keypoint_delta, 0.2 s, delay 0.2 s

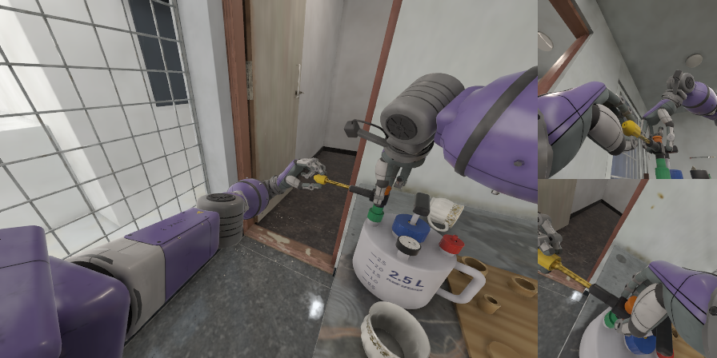R 255 229 354, 0 100 0, 61 -1 79, 35, tips 15 22 124, 24 73 125, 6 72 125, -10 40 66. L 141 239 451, 77 -2 -64, -21 94 -28, 21, tips 14 -29 124, 24 -66 125, 6 -64 124, -10 -43 55. Base. Head 40 28. Camera 448, 0 47 88, 100 0 0

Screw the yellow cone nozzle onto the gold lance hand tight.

R500500500498500497503500504t500499500i501500500r500500500 L500499501496507493506496505t501504500i500496500m500496501r500502505 B500500500
